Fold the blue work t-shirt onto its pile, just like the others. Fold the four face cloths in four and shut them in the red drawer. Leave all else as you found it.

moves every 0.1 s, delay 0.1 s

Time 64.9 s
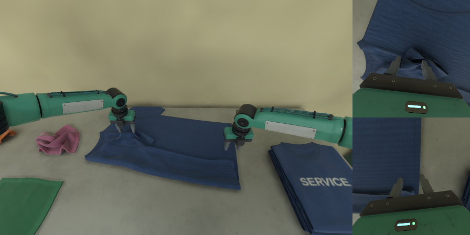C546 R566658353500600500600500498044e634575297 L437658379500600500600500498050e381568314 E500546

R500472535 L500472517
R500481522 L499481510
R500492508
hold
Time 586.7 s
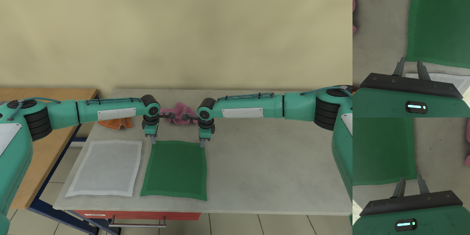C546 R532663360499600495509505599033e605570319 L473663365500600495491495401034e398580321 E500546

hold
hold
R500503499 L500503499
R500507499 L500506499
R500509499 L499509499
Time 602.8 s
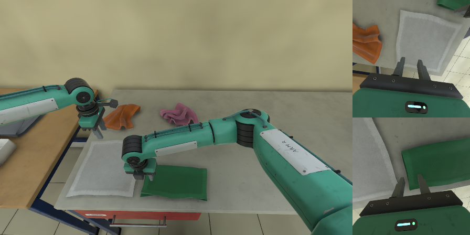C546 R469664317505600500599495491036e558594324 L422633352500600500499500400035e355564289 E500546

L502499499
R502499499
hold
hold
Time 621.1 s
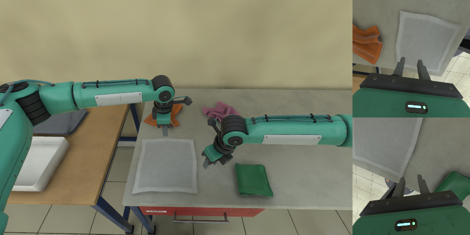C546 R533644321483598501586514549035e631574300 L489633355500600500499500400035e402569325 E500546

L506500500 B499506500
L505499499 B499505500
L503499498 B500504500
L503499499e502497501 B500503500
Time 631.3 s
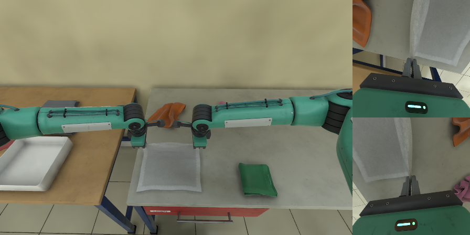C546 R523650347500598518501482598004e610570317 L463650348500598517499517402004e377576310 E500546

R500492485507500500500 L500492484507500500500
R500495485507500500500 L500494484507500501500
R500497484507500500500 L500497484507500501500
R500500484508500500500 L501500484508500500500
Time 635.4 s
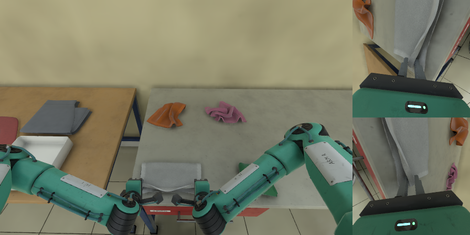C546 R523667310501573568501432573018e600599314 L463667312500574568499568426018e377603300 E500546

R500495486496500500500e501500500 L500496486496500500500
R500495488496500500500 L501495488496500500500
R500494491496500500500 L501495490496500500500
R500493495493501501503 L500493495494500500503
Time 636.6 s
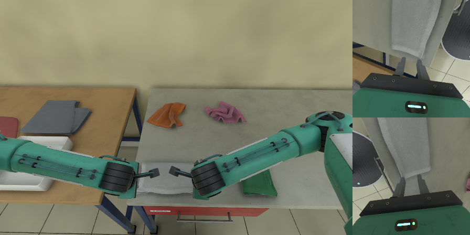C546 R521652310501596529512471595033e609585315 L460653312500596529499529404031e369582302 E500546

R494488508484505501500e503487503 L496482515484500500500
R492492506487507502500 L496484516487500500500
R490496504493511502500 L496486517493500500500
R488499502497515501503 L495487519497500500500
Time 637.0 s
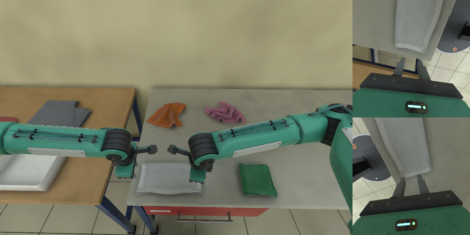C546 R518648314500600509521492597033e609582316 L458646319500600509499509400034e368575303 E500546

R485500502498516501500 L495488523498500500500
R481500502498516501500 L495489527
R478500502498516500500 L495489529498500501500
R476500502499516500500 L495489531498500501500
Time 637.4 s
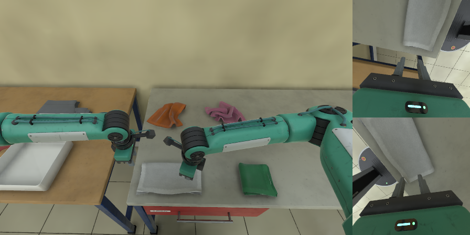C546 R512648315500600506540495591036e604585318 L457642328500600506499506400034e368572303 E500546

R475499502499516501500 L496490532498500500500
R475499501498516501500e476506507 L497491532
R474499501498516501500 L497491533499500500500e509494509
R474499502499516501500 L497493533498500500500e510493510
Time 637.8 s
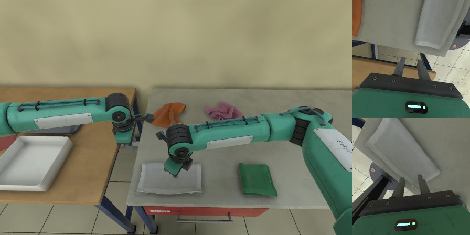C546 R502648316501600503561497580036e593588321 L455638341500600503499503400034e370570305 E500546

R476499502498516501500 L499494532
R477500501499516501500 L500495531499500500500
R478501501500516500500 L501495530
R479503502501516499500 L501495530
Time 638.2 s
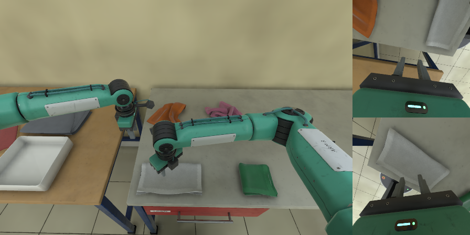C546 R490648317500600500579499561036e581592323 L454635357500600500499500400034e376568310 E500546

R480505502501515498500 L501496530
R480508501501515498500 L501496530
R480510501501516498500 L502497530
R480511501501516499500 L503496531e519498513
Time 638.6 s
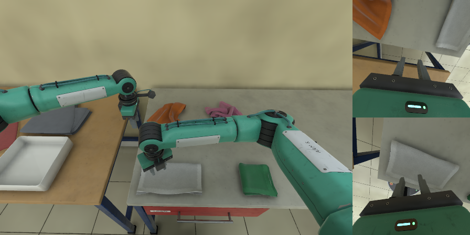C546 R481651319504600501591496542036e570596323 L454634370501600500499500400034e382568314 E500546

R480512502501516499500 L503497531e520497513
R480514502501516498500 L504497531
R480515502501516498500e475508496 L504498531
R480516501501516498500e476508495 L504498531
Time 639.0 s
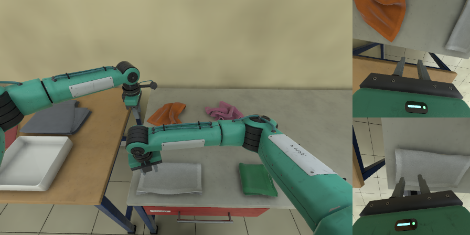C546 R473655320506600501597494522036e563599322 L455633381501600500499500400034e388567318 E500546

R480516501501515499500 L505498531
R485512501501512499500 L505498524
R493506500 L503499511
hold
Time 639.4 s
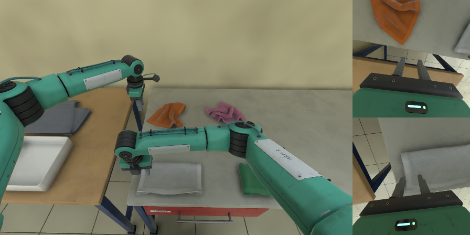C546 R465663321509600500600491500036e552603319 L457633395501600500499500400034e398568323 E500546

hold
hold
hold
hold
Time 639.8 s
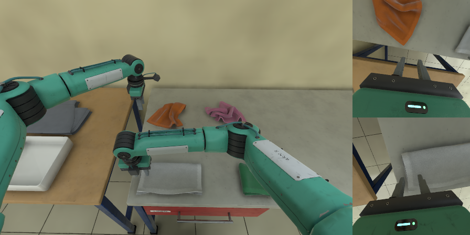C546 R465663321509600500600491500036e552603320 L457633395500600500499500400034e398568323 E500546

R502499500 L502499499
hold
hold
hold
R501503499
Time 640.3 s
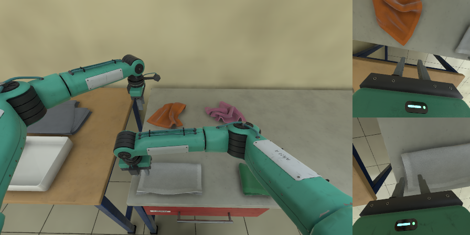C546 R465663321509600500600491500036e553603320 L457633395500600500499500400034e398568323 E500546

R501507498
R501510498
R501510498
R501510498
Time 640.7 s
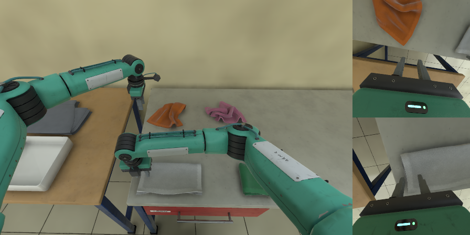C546 R465666321509600500600491500036e553605319 L457633395500600500499500400034e398568323 E500546

R501509497500501501500
R501505498
R501501499500500500500
hold
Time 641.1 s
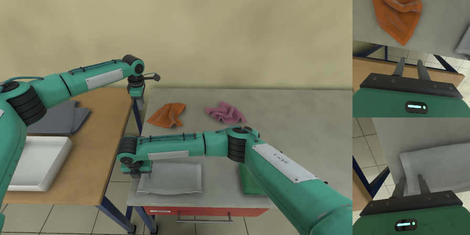C546 R465669320508600500600492499036e553607318 L457633395500600500499500400034e398568323 E500546

hold
hold
hold
R501501499 L501498499
R501504499
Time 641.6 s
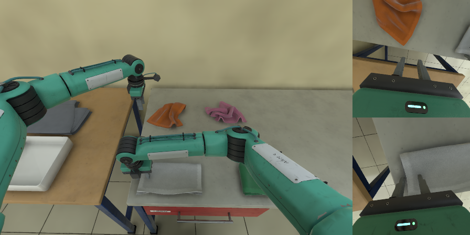C546 R465670320509600500600491499036e553607318 L457633395500600500499500400034e398568323 E500546

R502504499
R501503499
R501502499
hold
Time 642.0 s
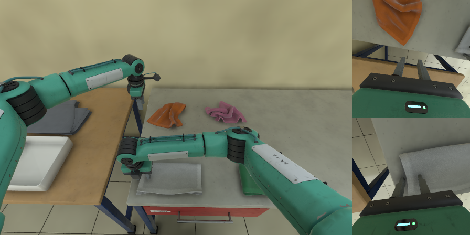C546 R465671320509600500600491499036e553607318 L457633395500600500499500400034e398568323 E500546

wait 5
R501502499500500500494
R502502499
R502501499500500500490
R503501499
R504501499500500500491
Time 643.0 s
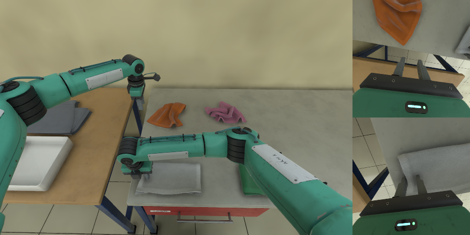C546 R465671320509600500600491499026e553607318 L457633395500600500499500400034e398568323 E500546

R505501499
R505501499500500501495
R505501499
R505502499500500500495 L501499499
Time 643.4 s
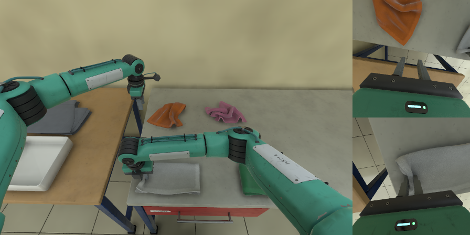C546 R466671320509600500600491499013e554607318 L457633395500600500499500400034e398568323 E500546

R505501499
R505501499500500500494
R504501499500500500494
R503501499500500500495
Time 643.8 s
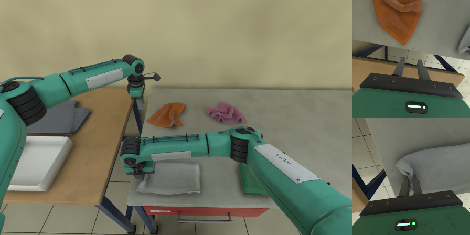C546 R468671321509600500600491499010e556607318 L457633395500600500499500400034e398568323 E500546

R502502499500500500495
R502502499500500500495
R502501499
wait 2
R503497499
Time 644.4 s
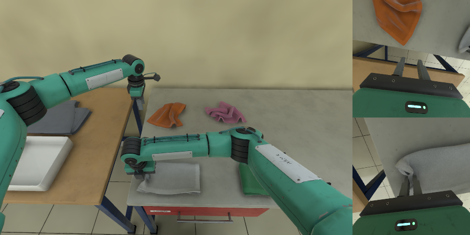C546 R468671320509600500600491499010e556607318 L457633395500600500499500400034e398568323 E500546

R504492499
R505488499
R505487499
R506486499
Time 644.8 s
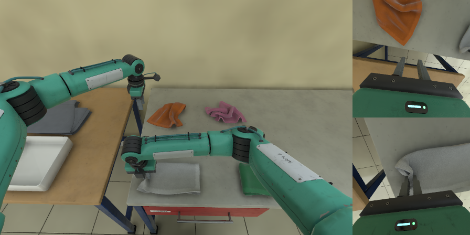C546 R470667320509600500600491499010e558606319 L457633395500600500499500400034e398568323 E500546

R507486499
R509485499500500502500
R510485499500500503500
R512484499500500504500
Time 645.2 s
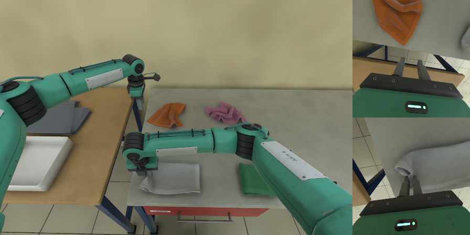C546 R473662320507600500600493499010e562604320 L457633395501600500499500400034e398568323 E500546

R514483499500500504500
R515484500500500504500
R515485500500500504500
R514486499499500505500
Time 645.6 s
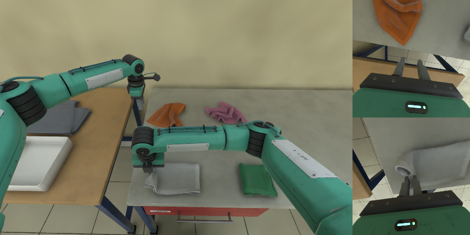C546 R478655320501600500600499499010e571603320 L457633395500600500499500400034e398568323 E500546

R514486499499500506500e526496499
R515487499500500507500e528496498
R515487499500500508500
R515488499500500508500
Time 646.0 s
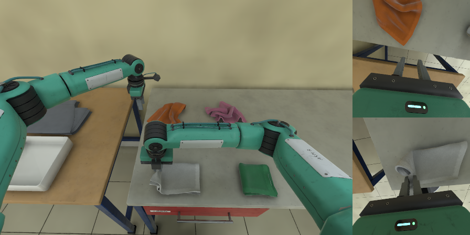C546 R483650320493600500600507499010e579601319 L457633395500600500499500400034e398568323 E500546

R515489499500501507500
R515492499500501507500
R515495499500500508500
R515498499500499508500
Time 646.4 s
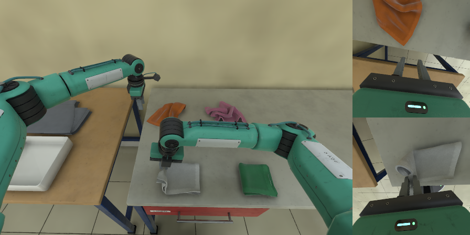C546 R490646320481598500598519499010e594602315 L457633395500600500499500400034e398568323 E500546

R515499499500500509500
R515502499500500509500
R515502499500500509500
R515504499500500509500
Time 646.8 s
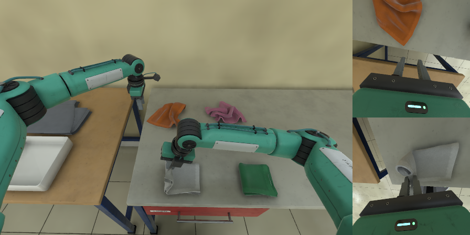C546 R496646320469595500595531499010e606604308 L457633395500600500499500400034e398568323 E500546

R516504499500500509500
R515505499500500509500
R515505499500500509500
R515507499500500509500
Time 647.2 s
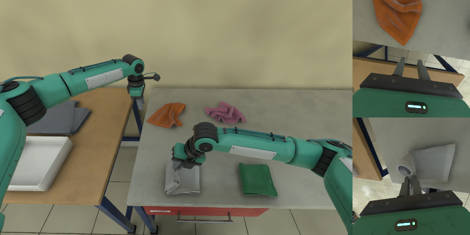C546 R501648320458591500591542499010e615606301 L457633395500600500499500400034e398568323 E500546

R515508499500500510500
R515510499500500510500
R515512499500500510500
R514513499500500510500
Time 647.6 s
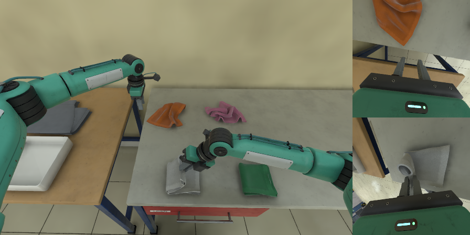C546 R508652320444583500583556499010e628608288 L457633395500600500499500400034e398568323 E500546

R513513499500501509500e518499479
R511513499500500507500
R510514499500500505500
R509515498500500504500
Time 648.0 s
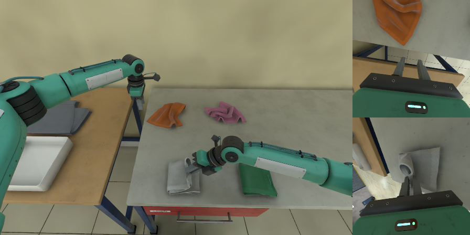C546 R513658320435576500576565499010e633608281 L457633395500600500499500400034e398568323 E500546

R509515499500500504500
R508515499500500504500
R507514499500500504500
R504509498
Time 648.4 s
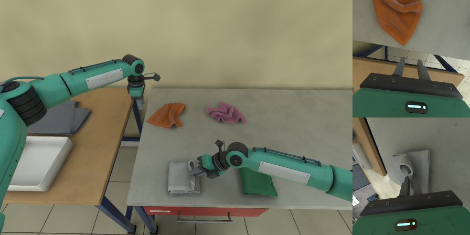C546 R517665320430571500571570499010e636609276 L457633395500600500499500400034e398568323 E500546

R501503499
hold
hold
hold
hold
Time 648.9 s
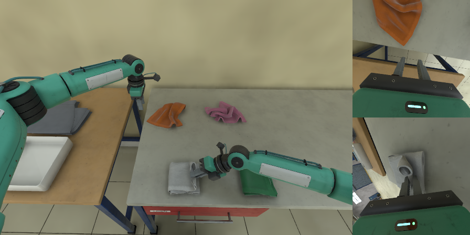C546 R517666320429571500571571499010e636609275 L457633395500600500499500400034e398568323 E500546

R498499498
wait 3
R499500499
R498500499500500500508
hold
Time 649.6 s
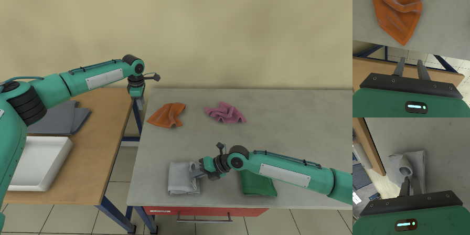C546 R517667320429571500571571499010e636610275 L457633395500600500499500400034e398568323 E500546

R499499499500500500510
R500498499501500500504
R501497499501500500504
R501497499
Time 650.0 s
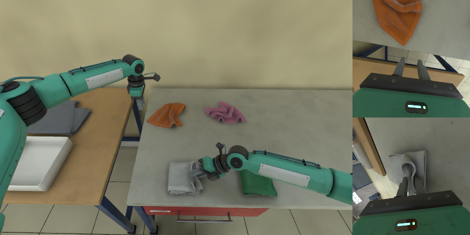C546 R517666320429570501570571499015e636609275 L457633395500600500499500400034e398568323 E500546

R501497499500500500509
R504497499500500499500
R508497499500500498500
R512497500500500498500
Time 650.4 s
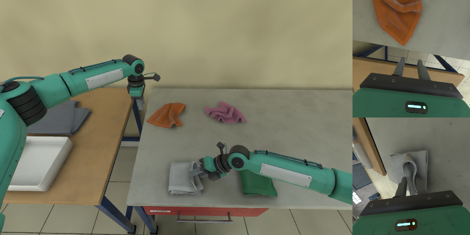C546 R518665320430571501571570499024e637608275 L457633395500600500499500400034e398568323 E500546

R516497500500500498500
R517497499500500498500
R516496499500500498500
R513496499501500498500
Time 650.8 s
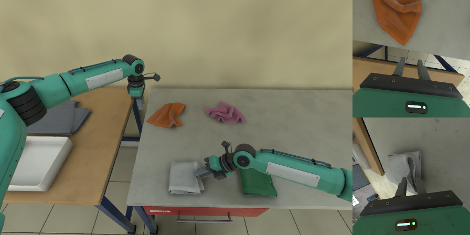C546 R525664320432573501573568499024e641605272 L457633395500600500499500400034e398568323 E500546

R509495500501499497503
R504493501503495494500
R500489504505490490500
R498485508507487487500
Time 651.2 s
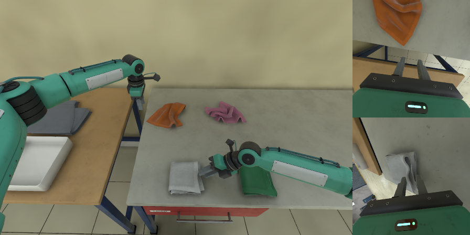C546 R528662320435576500576565503027e641603272 L457633395500600500499500400034e398568323 E500546

R499481512507487487503
R498478515507487487500
R498477518507487487500e484486533
R498477520507487487500
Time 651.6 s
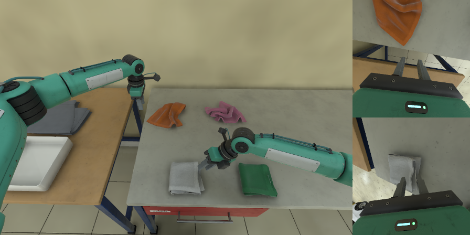C546 R527654326452588497585547526030e635598286 L457633395500600500499500400034e398568323 E500546

R498479521507488487503
R498482522507488487500
R498486522507487488500
R498490521505485491500
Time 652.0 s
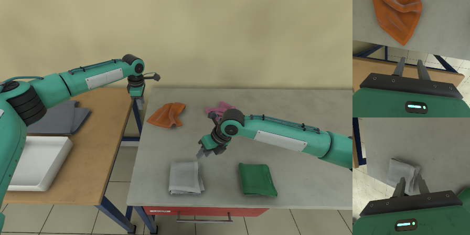C546 R527647334468595499586529543033e630593296 L457633395500600500499500400034e398568323 E500546

R498493521504483494500
R497495522503482496500
R496495524503482496500
R495495525502483495500
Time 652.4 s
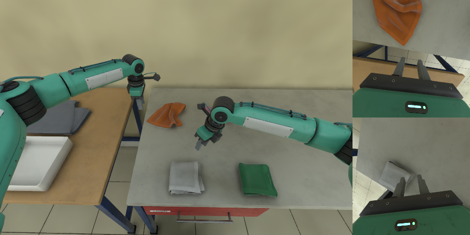C546 R526643343478597499575518564033e623589304 L457632395500600500499500400034e398568323 E500546

R494495527502483495500
R494496528503482496500
R494496529503482496500e477490517
R493496530503482496500
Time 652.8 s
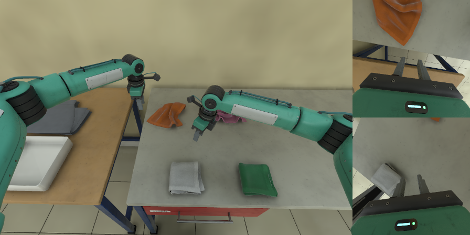C546 R524642356485599497555511583033e612585313 L457633395500600500499500400034e398568323 E500546

R492496531503482496500
R492497532503482496500
R491497533503483496500
R491497535503483496500
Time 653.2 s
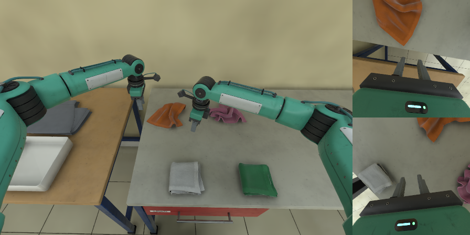C546 R521641368491600497535506594033e604583318 L457633395500600500499500400034e398568323 E500546

R491498536503482495500
R491498537503482495500
R491498535503483496500
R494498521502490498500
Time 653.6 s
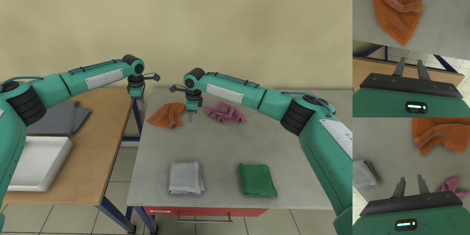C546 R518640383498600499510502599033e590580324 L457633395500600500499500400034e398568323 E500546

R498499507
R501499500501499500500
hold
hold
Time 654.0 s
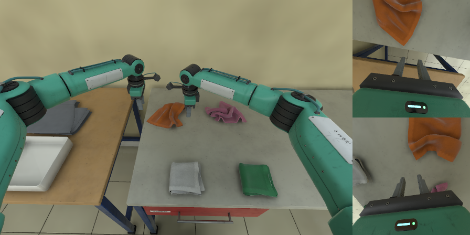C546 R516640389500600500500500600033e584579325 L457633395500600500499500400034e398568323 E500546

hold
hold
hold
R501499499
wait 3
R500499498 L500499498
R499499497 L499499497 B501499500
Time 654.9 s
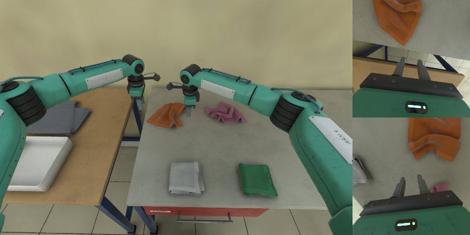C546 R516640389500600500500500600033e584579325 L457633395500600500499500400034e398568323 E500546

R498499495e498497501 L497499495 B503497500
R496499494 L496499494 B505496500
R495499493 L495499493 B507494500
R494500491 L494499491 B508493500
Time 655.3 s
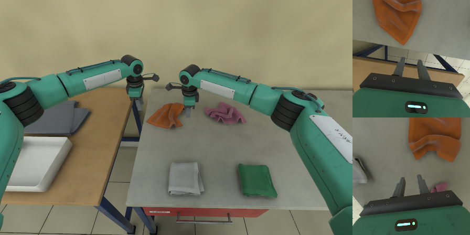C546 R515640388500600500500500600033e585578326 L456633393500600500499500400034e396568322 E500546

R493499489 L492499490 B510492500
R492499488 L492498488 B510491500
R490499488 L490498488 B511490499
R490499487 L490499487 B512490500
